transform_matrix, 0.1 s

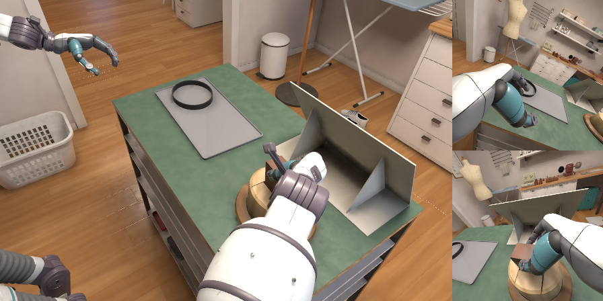R 640 -438 194, 19 67 -72, 96 -29 -1, 26, tips 22 26 153, 22 89 155, 9 56 78. L 552 278 240, 20 -80 -57, -97 -25 1, 66, tips 21 -15 153, 30 -101 154, 6 -101 155. Base. Camera 162 -718 779, 50 51 -70, 71 -70 0
right matrix: 0.213 0.958 0.192 0.640 0.687 -0.286 0.667 -0.438 0.694 -0.010 -0.720 0.194; gripper: 0.026; thumb: 0.022 0.026 0.153; index: 0.022 0.089 0.155; middle: 0.009 0.056 0.078
left matrix: 0.148 -0.968 0.204 0.552 -0.551 -0.252 -0.796 0.278 0.821 0.005 -0.570 0.240; gripper: 0.066; thumb: 0.021 -0.015 0.153; index: 0.030 -0.101 0.154; middle: 0.006 -0.101 0.155
base: 0.000 0.000 0.000

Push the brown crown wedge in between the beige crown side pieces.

right matrix: 0.213 0.958 0.193 0.639 0.687 -0.287 0.668 -0.437 0.695 -0.010 -0.719 0.161; gripper: 0.010; thumb: 0.024 0.050 0.148; index: 0.026 0.066 0.149
left matrix: 0.147 -0.968 0.205 0.552 -0.551 -0.252 -0.796 0.277 0.822 0.005 -0.570 0.240; gripper: 0.067; thumb: 0.021 -0.014 0.153; middle: 0.006 -0.102 0.155
